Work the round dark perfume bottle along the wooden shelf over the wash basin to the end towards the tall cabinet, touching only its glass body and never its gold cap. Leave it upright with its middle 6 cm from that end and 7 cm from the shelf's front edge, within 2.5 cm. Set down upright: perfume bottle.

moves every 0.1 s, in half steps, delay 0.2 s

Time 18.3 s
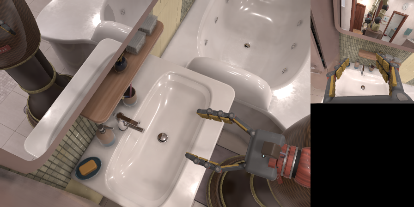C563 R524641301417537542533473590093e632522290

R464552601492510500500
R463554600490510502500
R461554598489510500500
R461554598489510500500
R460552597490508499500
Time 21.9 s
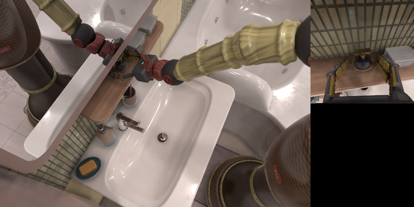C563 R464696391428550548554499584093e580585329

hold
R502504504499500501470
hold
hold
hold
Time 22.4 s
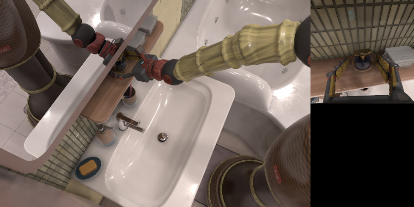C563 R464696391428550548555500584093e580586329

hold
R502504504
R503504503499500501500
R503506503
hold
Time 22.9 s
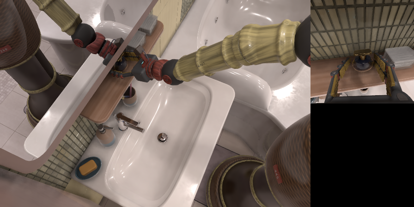C563 R464695391428550548555499584076e580585329

hold
hold
R501508501497498500497
hold
hold
hold
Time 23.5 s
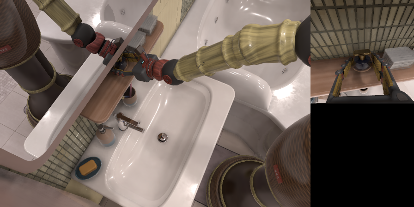C563 R464695391428550548555498584065e580585329

hold
hold
R496504490
R490500479
R479498461
R472498445
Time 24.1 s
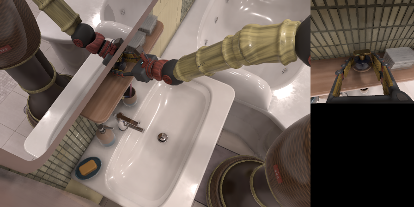C563 R463695390427550547554499584064e580585328

R464498430
R460500420
R456500413499500501500
R454500412
R457500418
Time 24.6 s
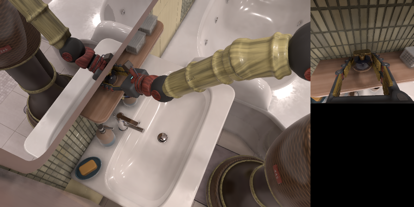C563 R454695373428550547554499584064e575584321

R462500424
R469502440
R476504452
R485508469
R492510479
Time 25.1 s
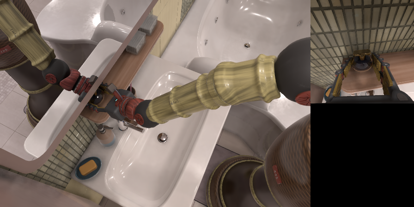C563 R443695354428550548555499584064e567584312

hold
R500510494
hold
hold
hold
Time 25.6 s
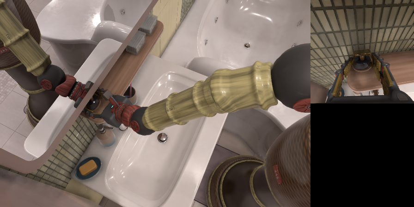C563 R441695350427549548554499584064e564585309

R504510504497500500529
hold
hold
hold
hold
hold
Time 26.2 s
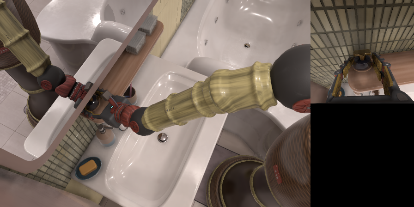C563 R441695350427549548554499584071e564585309

hold
hold
hold
hold
hold
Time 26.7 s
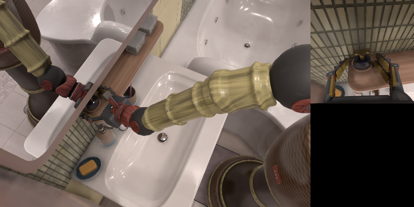C563 R441696350427550547554499584093e564585309

R516504498
R529502489
R552498475
R569492466
R580482457
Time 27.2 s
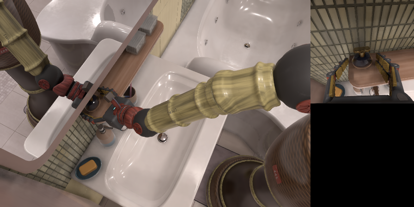C563 R444696348427550547554499584093e566584308

R582474454
R578472456
R567472462
R549476475
R534482485
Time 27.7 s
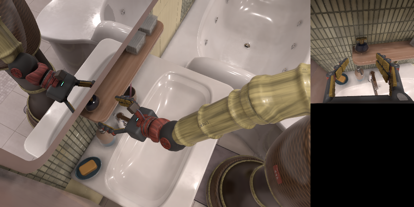C563 R463690336427550547554500584093e577573302

R518490495
hold
hold
hold
hold
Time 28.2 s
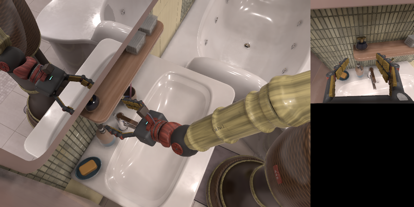C563 R469687332427550547554500584093e582568299

R503500503
hold
R506500506
hold
Re498520487
hold
Re493518487
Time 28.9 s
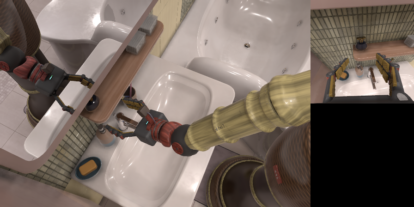C563 R469687333427550547554500584093e583567299

hold
hold
hold
hold
hold
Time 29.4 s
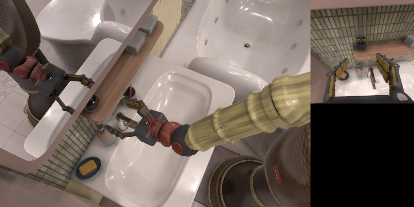C563 R469687333427550547554500584093e584568299

hold
hold
hold
hold
hold
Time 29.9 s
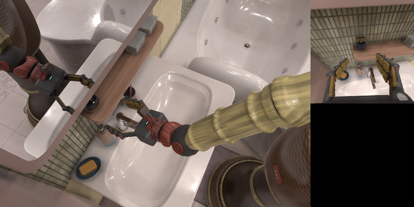C563 R469687333427550547554500584093e584568299

done
